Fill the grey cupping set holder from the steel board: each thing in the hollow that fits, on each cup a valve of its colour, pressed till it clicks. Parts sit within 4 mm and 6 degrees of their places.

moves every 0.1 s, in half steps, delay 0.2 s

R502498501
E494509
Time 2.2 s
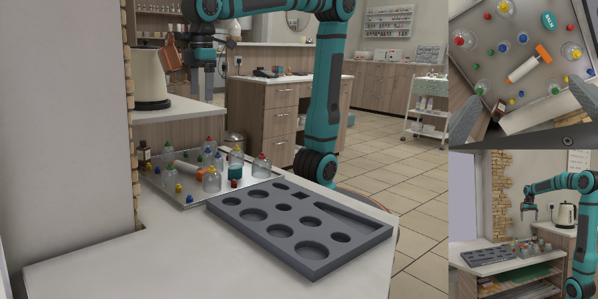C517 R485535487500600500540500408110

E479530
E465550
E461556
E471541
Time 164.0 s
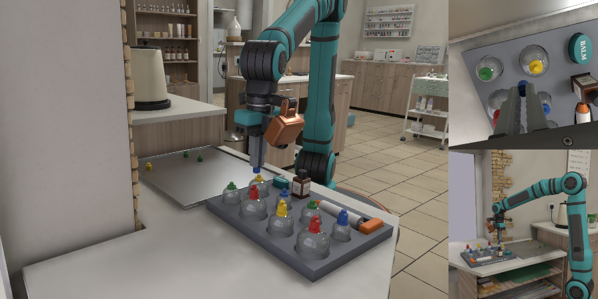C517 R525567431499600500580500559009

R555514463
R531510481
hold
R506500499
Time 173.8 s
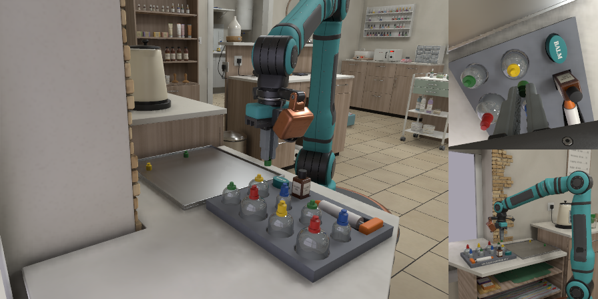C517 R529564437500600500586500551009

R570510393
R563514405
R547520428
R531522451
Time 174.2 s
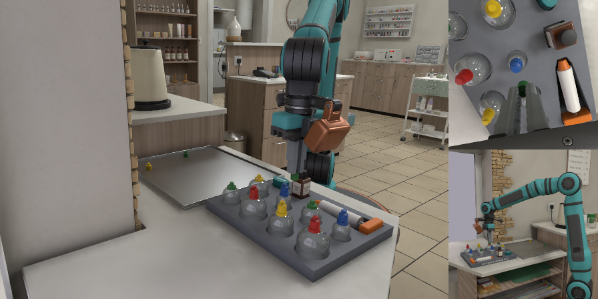C517 R541565418500600501586500551009

R516518477
hold
hold
hold
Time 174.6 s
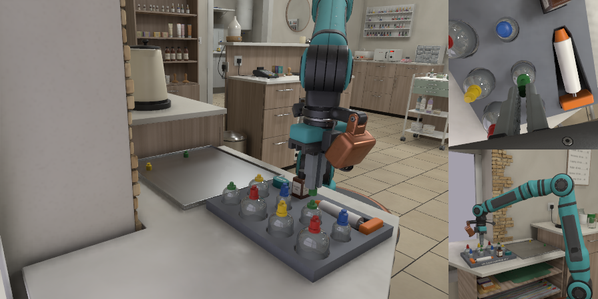C517 R547568408500600500586500551009

R502498501
hold
R502500501
R499504502
R499510502
R499514502
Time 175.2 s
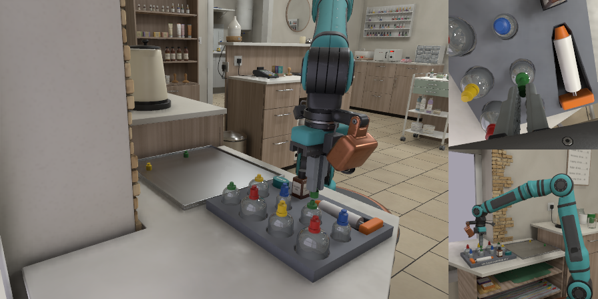C517 R548569407500600500586500551009

R501520503
R501524503
R501528503
R502528501
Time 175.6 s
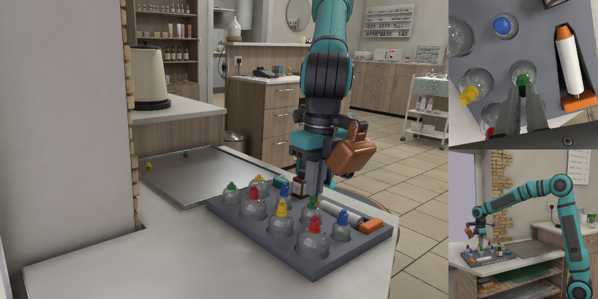C517 R547571407500600500586500551009

R502530501
hold
hold
hold
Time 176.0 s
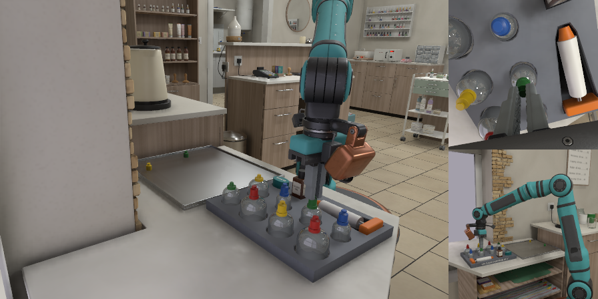C517 R547573407500600500586500551009

R502514501
R502502501
R502494501
R502488501
hold
R501488503
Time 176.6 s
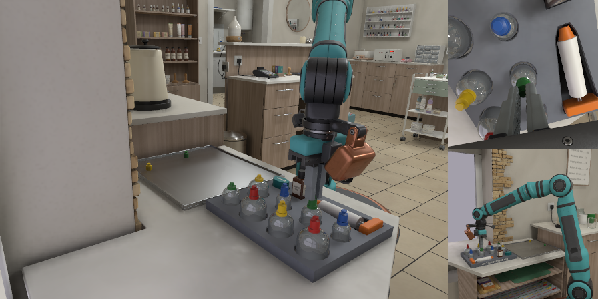C517 R547573407500600500586500551009

hold
R501494503
hold
hold
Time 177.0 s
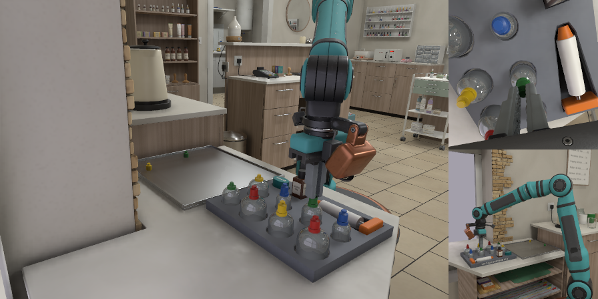C517 R547572407500600500586500551009

hold
hold
R501496503
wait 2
R501502503
R501506503
R501506503
R501502503499500502514
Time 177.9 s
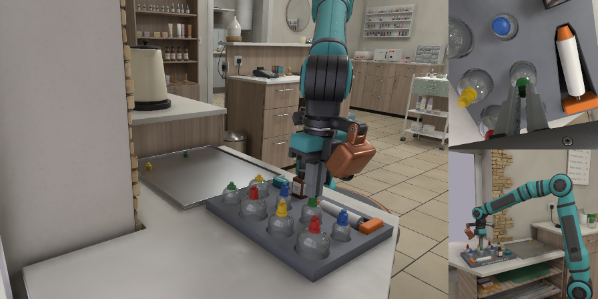C517 R547572407500600500586500551009

hold
hold
R502496501500500500500
hold
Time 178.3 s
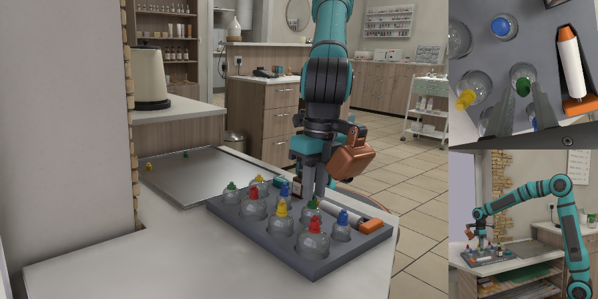C517 R547573407500600500586500551023

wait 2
R500478504
R493456508
R472436523500504500500
R449428544500510500500
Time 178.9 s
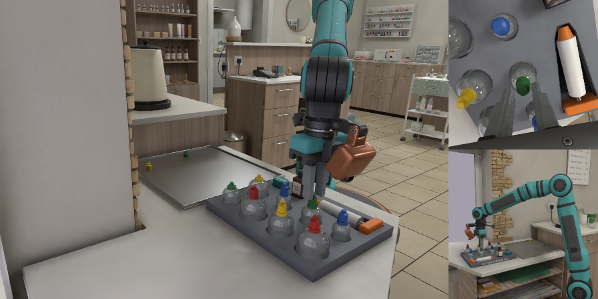C517 R547571408500600500586500551023

R423436564500516500500
R406446578500520500505
R395464587500522500500
R391478591500522500500
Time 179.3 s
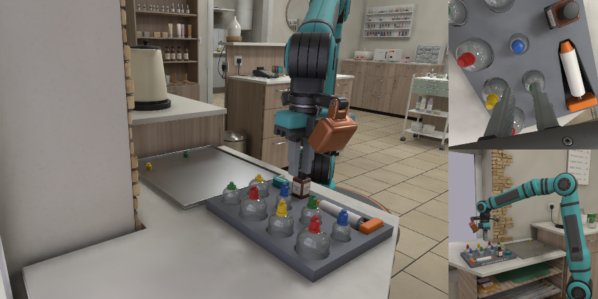C517 R539561414500600500589500546025

R390488593500522500500
R388494592501522503500
R388496592501524503500
R388498593501524503500
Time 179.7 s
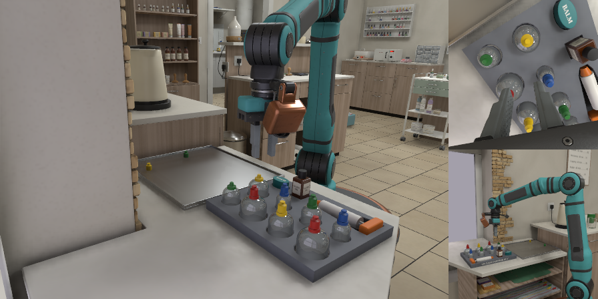C517 R518558430501600499595499533028

R388498593502524501500
R388500592502522501500
R386500593501522502500
R387500594500522502500
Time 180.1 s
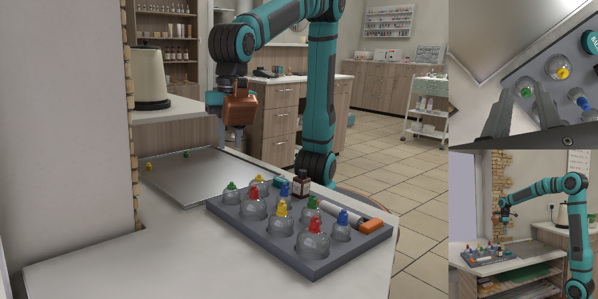C517 R500558445501600500598499520028

R387504595500522502500
R386508594500522502500
R388518591502524502500
R389528590502524502500
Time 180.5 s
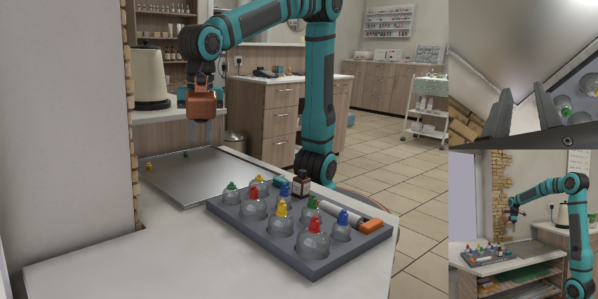C517 R481558460500600499600500507028

R393540588502524500500
R396552586502522500500
R398560583500522500500
R401566580500522502500
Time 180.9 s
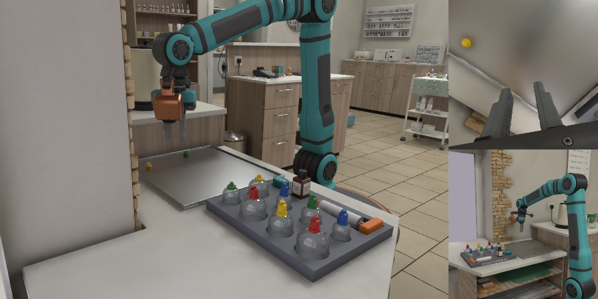C517 R464564474501600500600499494028

R412568572500520502500
R425568562502518502500
R450562542
R472554523
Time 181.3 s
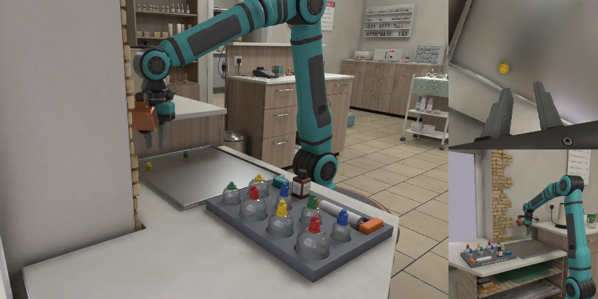C517 R449575486501600499598499482028

R490536510500502502500
hold
hold
hold
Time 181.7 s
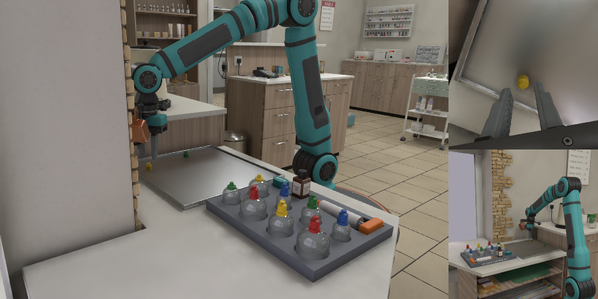C517 R445582489500600500598500480028

hold
hold
hold
R502498498
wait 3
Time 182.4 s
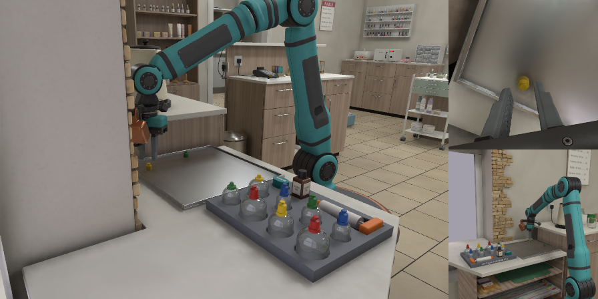C517 R445583489500600500598500479028

hold
R502508502
R502518502
R502524502
R500520502
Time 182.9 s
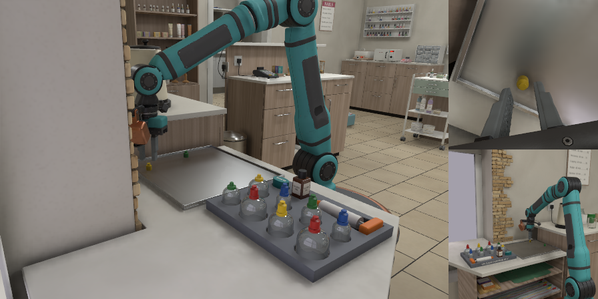C517 R445584489500600500598500480028

R500512502
hold
hold
R502500500500500500472
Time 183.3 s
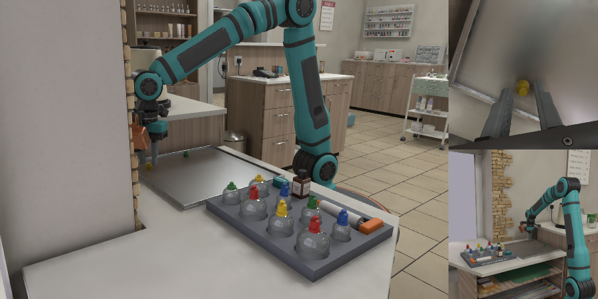C517 R445587489500600500598500480028

hold
hold
hold
hold
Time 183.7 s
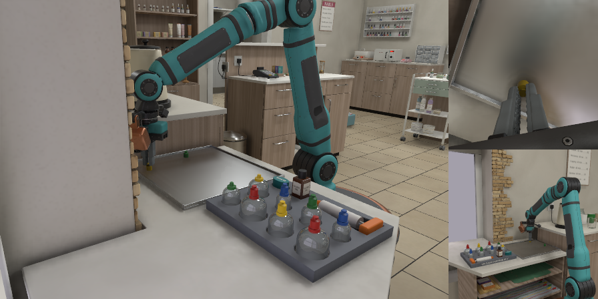C517 R445587489500600500598500479009

hold
R506478499
R513458493
R537438480
R564428462
R589426447
R603428437
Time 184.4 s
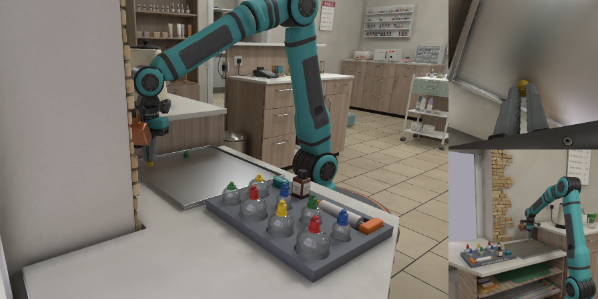C517 R447582488500600500598500479009

R611432434
R612438432
R616448429
R620458428
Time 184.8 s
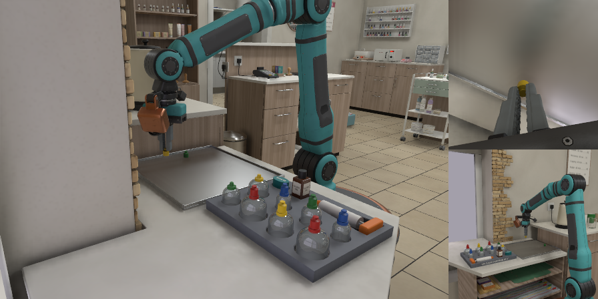C517 R462571478499600500598501480009

R623474425
R625488425
R625500425
R625506425
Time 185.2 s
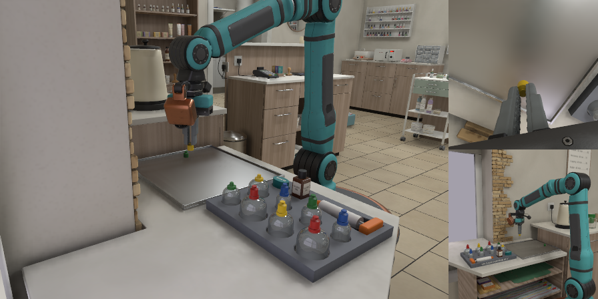C517 R484563465499600500598501480009

R627510424
R625512425
R616514431
R603514437
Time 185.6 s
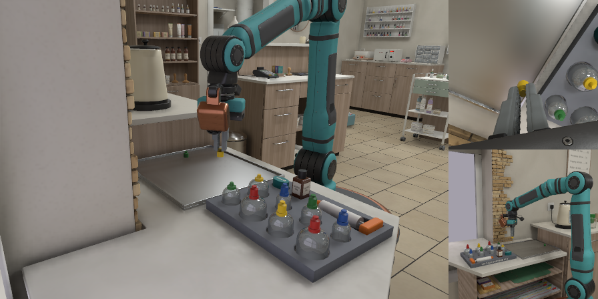C517 R504564452499600500598501480009

R580514451
R558514465
R533510481
hold
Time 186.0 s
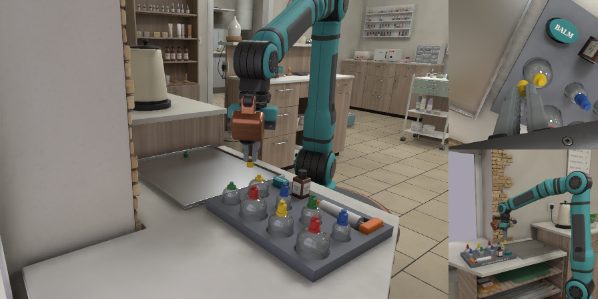C517 R520567442499600500598501480009

R506500499
hold
hold
R502502502
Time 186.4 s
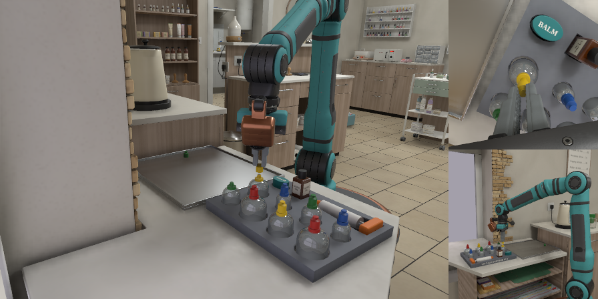C517 R523568440500600500598500479009

R500508502
R500512502
R500516502
R500522502
R502526502
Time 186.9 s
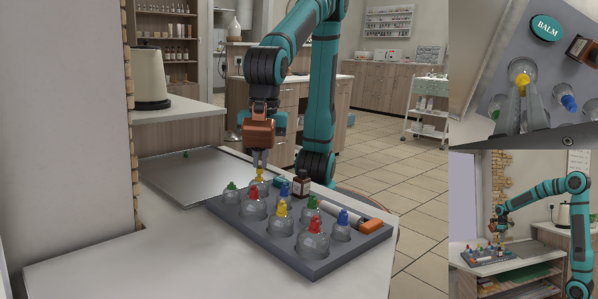C517 R523570440500600500598500480009

R500528502
R502530502
R502532502
hold
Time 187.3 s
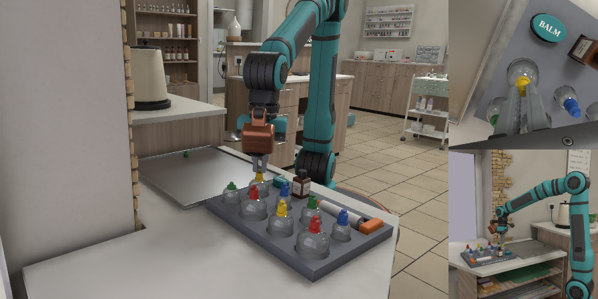C517 R523572440500600500598500479009

hold
hold
R502514502
R502504502
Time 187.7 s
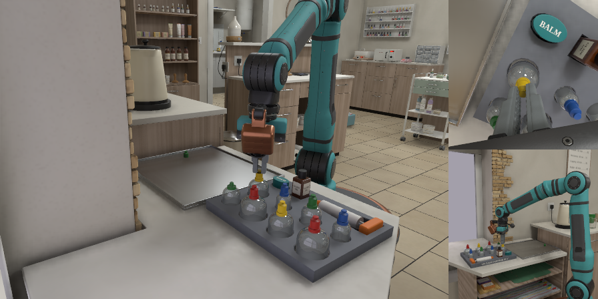C517 R523573440500600500598500479009

R502494502
R502488502
hold
hold
R500492502
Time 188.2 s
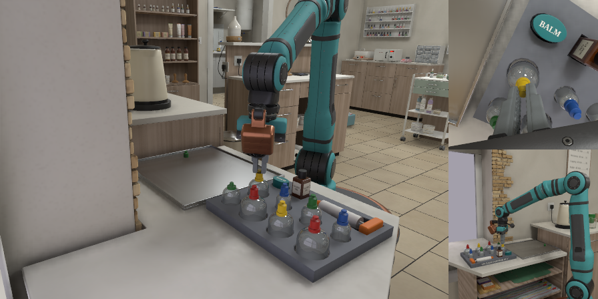C517 R523572440500600500598500480009

hold
hold
hold
hold
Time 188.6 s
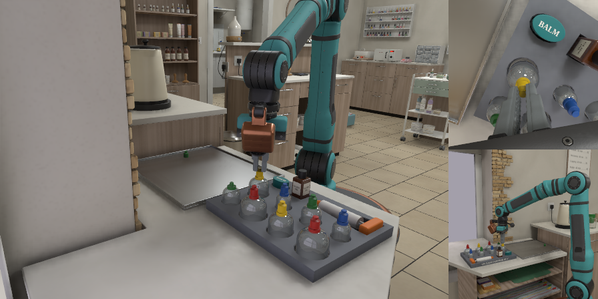C517 R523571440500600500598500480009

hold
R501496504
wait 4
R500502502
R500508502
hold
R501504504500500500514
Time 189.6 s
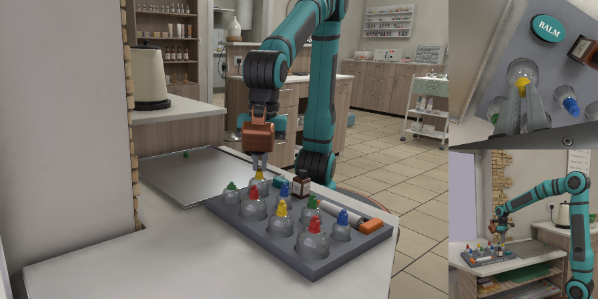C517 R523571440500600500598500480009

hold
hold
hold
hold
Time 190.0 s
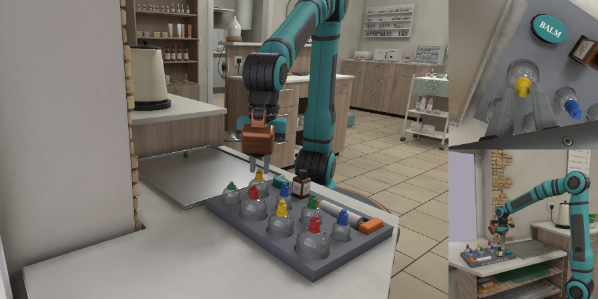C517 R523573440500600500598500480023

R502496502
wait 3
R500478502
R497456505
R486434523502496500500
R471428547504494499500
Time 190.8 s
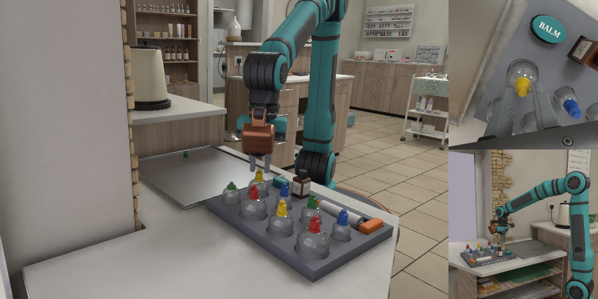C517 R523570440500600500598500480023

R451444578508490498500
R434464600512490498505
R425484615514488498500
R420494620514488500500
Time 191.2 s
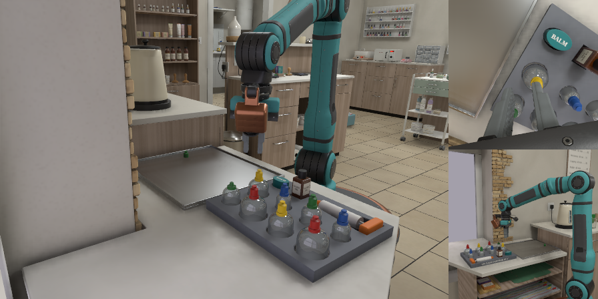C517 R516561450501600503599500484028

R421496623514486500500
R419498623514486500500
R419502624514486500500
R419506624514486501500
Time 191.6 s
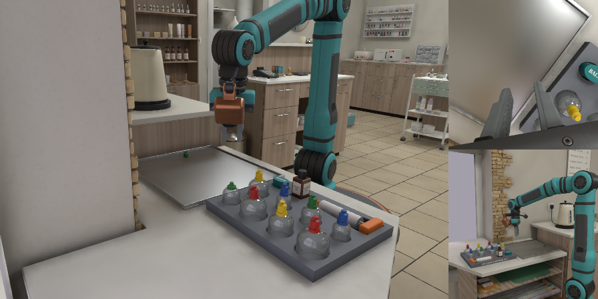C517 R505560467501600510600500490028

R420514622516486501500
R422522620516486501500
R423534618516488502500
R423544617516488502500
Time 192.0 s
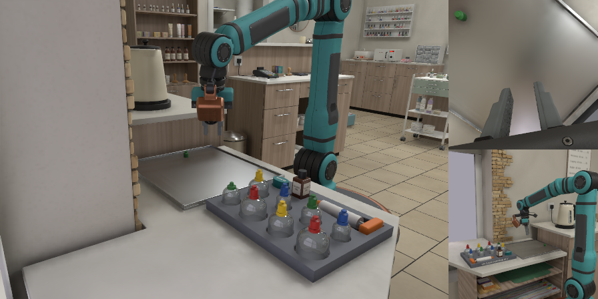C517 R490562489500598518600500499028

R425554616514486502500
R428558612514486502500
R436558603514488503500
R446558589512490501500
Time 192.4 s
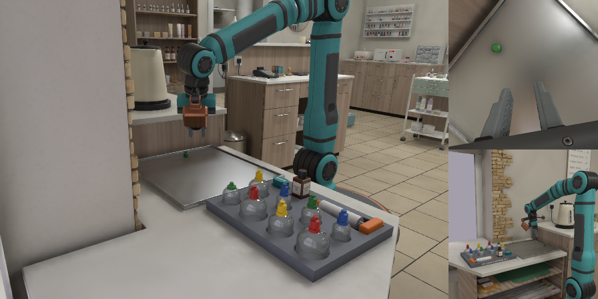C517 R477570508499597525600500506028

R463554563
R480548542
R492532521502498502500
hold
